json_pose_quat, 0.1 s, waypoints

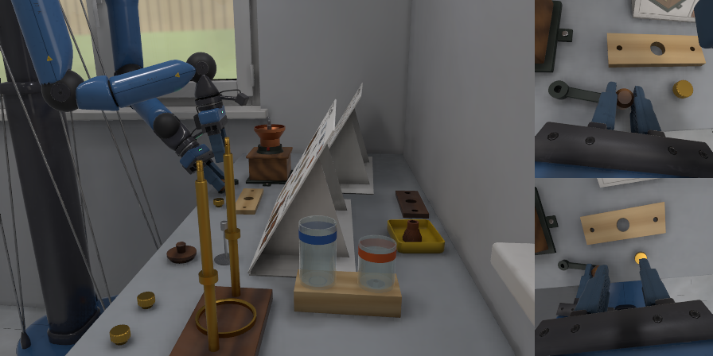R 449 -68 131, 17 4 -98, 9 -100 -2, 42. L 420 -2 32, 70 -11 -71, -15 -99 0, 23. Base. Camera 774 -1148 397, -18 94 -28, 98 18 -3
{"right": {"position": [0.449, -0.068, 0.131], "rotation": [0.015, -0.995, -0.046, -0.086], "gripper": 0.042}, "left": {"position": [0.420, -0.002, 0.032], "rotation": [0.030, 0.921, -0.069, 0.383], "gripper": 0.023}, "base": [0.000, 0.000, 0.000]}

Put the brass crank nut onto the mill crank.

{"right": {"position": [0.436, -0.094, 0.081], "rotation": [0.002, -1.000, -0.017, -0.008]}, "left": {"position": [0.420, -0.002, 0.078], "rotation": [0.033, 0.919, -0.075, 0.385], "gripper": 0.000}, "base": [0.001, 0.000, -0.001]}
